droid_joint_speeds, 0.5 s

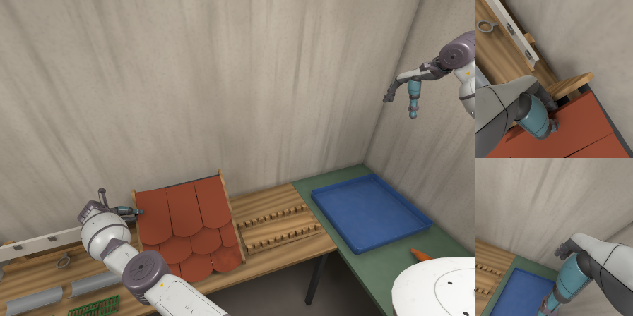R joints 122 52 -68 81 -101 98 -154, 722 -381 763, 0 0 -100, 100 0 0, 119, tips 21 -14 152, 30 130 154, 6 130 155. L joints 88 53 -79 16 118 -72 50, 794 765 276, 38 -79 -48, -30 -60 74, 6, tips 18 -43 152, 31 -69 156, 4 -70 155. Torso joints 555. Base. Camera -30 324 1182, 79 -7 -61, -13 -99 -5

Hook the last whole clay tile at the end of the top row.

[0.00, 0.00, 0.00, 0.00, 0.00, 0.00, 0.00, 0.00, 0.000, 0.000, 0.000, 0.000, 0.000, 0.000, 0.000, 0.000, 0.000, -0.01, 0.16, -0.08, 0.40, -0.12, 0.18, 0.25, 0.94, -0.004, 0.042, 0.013, 0.007, -0.045, 0.019, -0.001, -0.022, 0.012, 0.000, 0.000, 0.000, 0.000]
